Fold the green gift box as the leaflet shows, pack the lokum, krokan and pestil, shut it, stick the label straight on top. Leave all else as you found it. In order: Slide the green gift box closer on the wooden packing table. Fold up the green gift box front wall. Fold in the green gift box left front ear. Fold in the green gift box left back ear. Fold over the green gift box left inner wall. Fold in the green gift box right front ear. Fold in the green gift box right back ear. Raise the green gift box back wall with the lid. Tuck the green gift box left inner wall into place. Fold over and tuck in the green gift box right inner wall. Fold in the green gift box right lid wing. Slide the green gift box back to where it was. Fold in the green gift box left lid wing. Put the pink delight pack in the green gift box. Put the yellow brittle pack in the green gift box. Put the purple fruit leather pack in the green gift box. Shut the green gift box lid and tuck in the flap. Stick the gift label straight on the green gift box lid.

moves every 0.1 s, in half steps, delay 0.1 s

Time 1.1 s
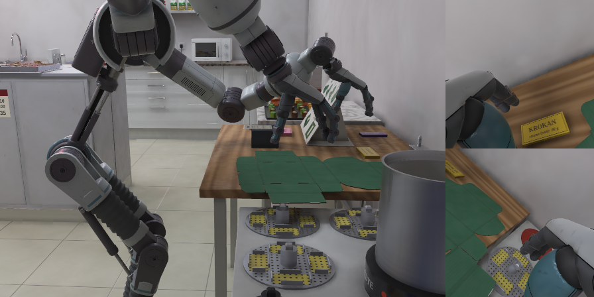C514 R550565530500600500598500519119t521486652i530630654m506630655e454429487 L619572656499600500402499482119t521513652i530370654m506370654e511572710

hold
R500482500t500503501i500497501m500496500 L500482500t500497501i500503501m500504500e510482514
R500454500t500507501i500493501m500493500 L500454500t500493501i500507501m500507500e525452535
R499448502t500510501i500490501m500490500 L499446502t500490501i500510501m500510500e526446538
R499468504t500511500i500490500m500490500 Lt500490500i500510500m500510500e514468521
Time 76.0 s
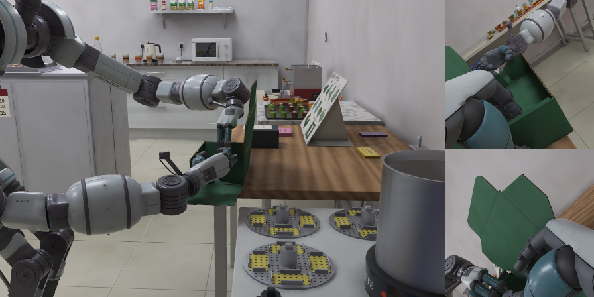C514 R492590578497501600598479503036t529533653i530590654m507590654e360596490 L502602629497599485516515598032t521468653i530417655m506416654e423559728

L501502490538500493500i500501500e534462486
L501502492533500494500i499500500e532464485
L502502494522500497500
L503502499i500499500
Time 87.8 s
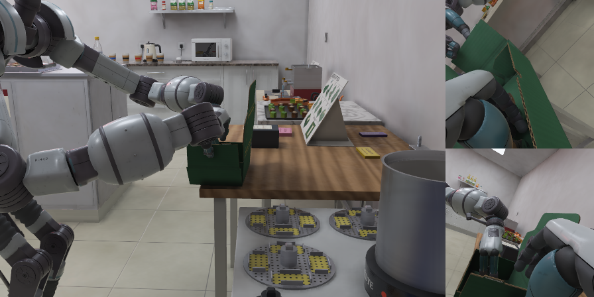C514 R495575564503579561534442574043t521526653i530590654m506590654e385575479 L496607614528596494508504600012t520459652i529429653m506425654e419560731

R527496582
R523504572497502501500
R514516561500496494500
R509522551499492489500
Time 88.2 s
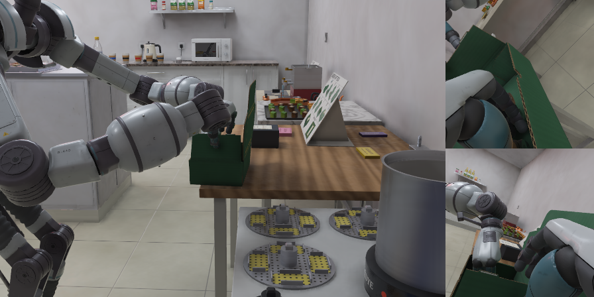C514 R498574579502581559535444575044t521525653i530590654m506590654e392575484 L496607614528596494508504600012t520459652i529429653m506425654e419560731

R506534546499490485500t500503500
R506542546499490485500
R504552539499490485500
R504554528498490487500t500502500
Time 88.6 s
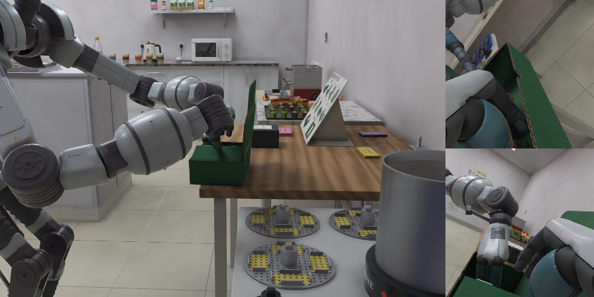C514 R499581588506581558524442578042t522527653i530590654m506590654e394579491 L496607614528596494508504600012t520459652i529428653m506425654e419560731

R501540515498488487500
R499514504498490487500
R498474487499494491500t499499500e503486484
R498448468501498496500t499498500e501476471
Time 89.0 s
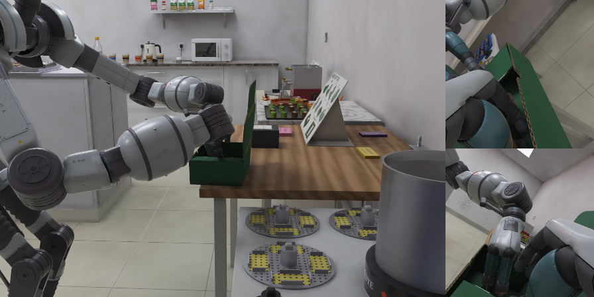C514 R498585590509581557514442580040t522529653i530590654m506590654e394581493 L496607614527596494508504600012t520459652i529428653m506425654e419560731

R497444438504498499500t499497500
R491462417508500501500t499497500
R488480406508500501500t500497500
R487488403
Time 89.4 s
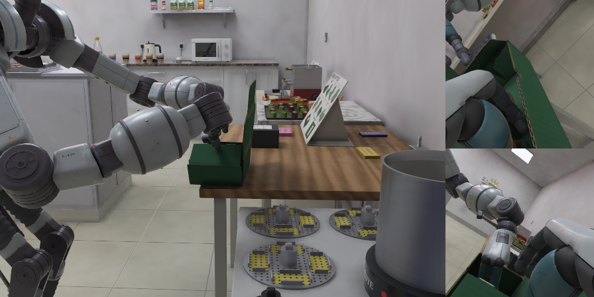C514 R495574575511579560513439578043t521527653i530590654m506590654e390577484 L496607614528596494508504600012t520459652i529428653m506425654e419560731

R489492402504500501500t500498501e465482458
R488494398504500501500e465480458
R487500395t500501500e464482461
R486512399502498501500e466488468
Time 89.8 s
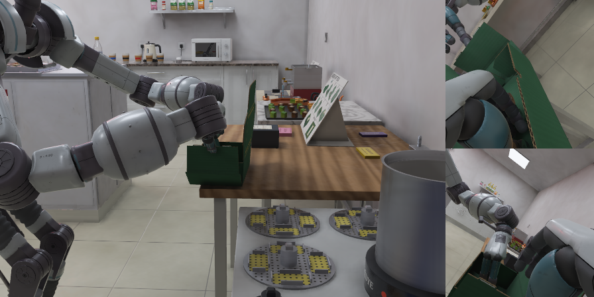C514 R493572557511578562513437576045t521525654i530590654m506590654e384574478 L496607614528596494508504600012t520459652i529428653m506425654e419560731

R486544418502498501500e467498479
R490568440
R495570463
R499550477
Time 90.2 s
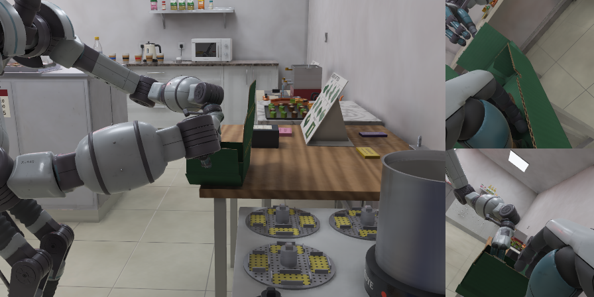C514 R489582541511577563512436576043t521526653i530590654m506590654e376574474 L496607614528596494508504600012t520459652i529429653m506425654e419560731

R501528490
hold
hold
hold
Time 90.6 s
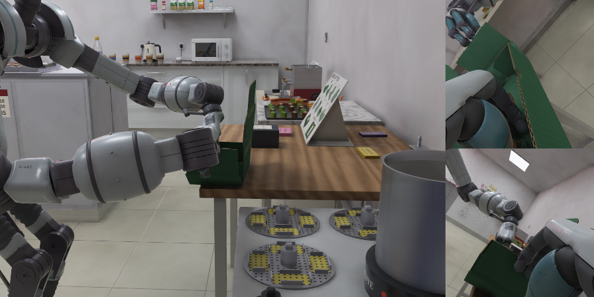C514 R489585540511577563512436576043t521526653i530590654m506590654e376575474 L496607614528596494508504600012t520459652i529428653m506425654e419560731

hold
hold
R506504500
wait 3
R507516513t500503500i500498500m500497500
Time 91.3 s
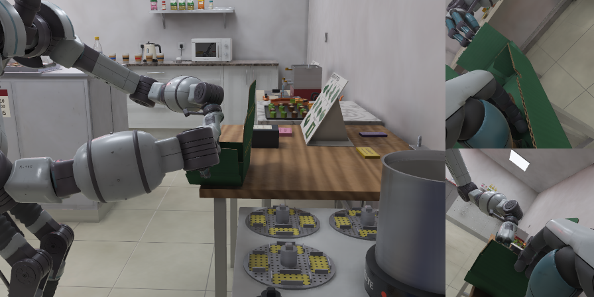C514 R489585540511577563512436576043t521526653i530590654m506590654e376575474 L496607614528596494508504600012t520459652i529428653m506425654e419560731

R509526526500498500500t500505500i500496500m500495500
R510528541m500495500
R512518548t500503500i500497500
R514508557504500501500t500502500i500499500
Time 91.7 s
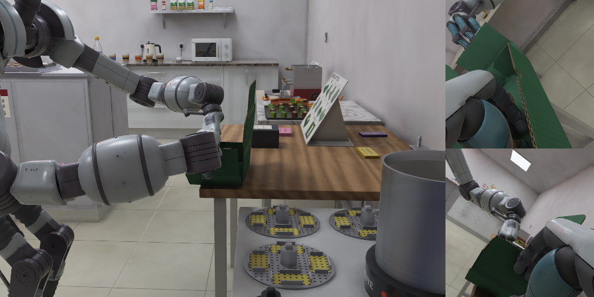C514 R490588546510577563511436576034t521531653i530586654m506585654e377577477 L496607614527596494508504600012t520459652i529429653m506425654e419560731

R513500559508500501500t501508498i500496499m500498499e512516523
R514494563511500499500t501514497i500492499m500495499
R514494561513500498500i500493499m500496499
R514498563513500498500t499494501i500503501m500502501
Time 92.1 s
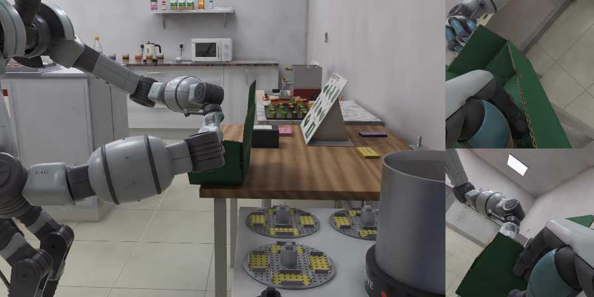C514 R492587559510572568511431572016t522543651i530579653m506580653e381582483 L496607614528596494508504600012t520459652i529429653m506425654e419560731

R513506559511500499500m500505502
R513516552509500499500t499490502i500507502m500504501
R511528543i500504501
R509540530i500501500
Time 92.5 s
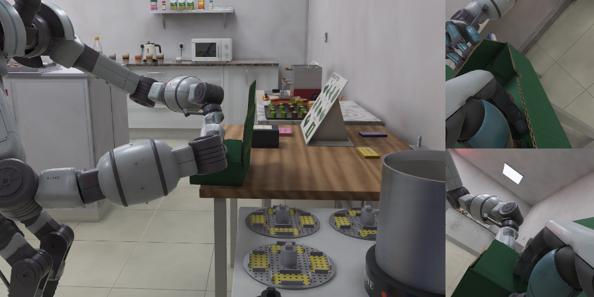C514 R494589570511568573510426567032t521532653i530585655m506584654e382587490 L496607614528596494508504600012t520459652i529428653m506425654e419560731

R507544517496502501500i500499499e500506506
R505542510484500503500i500498500
R506536514473500506500i500499500
R507528517464500508500t501502500
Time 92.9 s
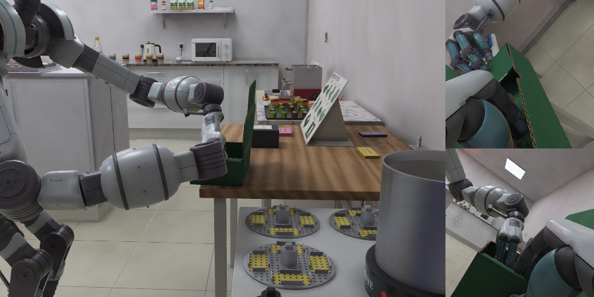C514 R494595572511572568511431572033t521532653i530585655m506586655e383587490 L496607614528596495508503600011t520459652i529429653m506425654e419560731

R505526516460500506500t501506499i500497499m500498499
R506528514458500508500
R506528514460500508500
R505528516460500508500t500503500m500499500
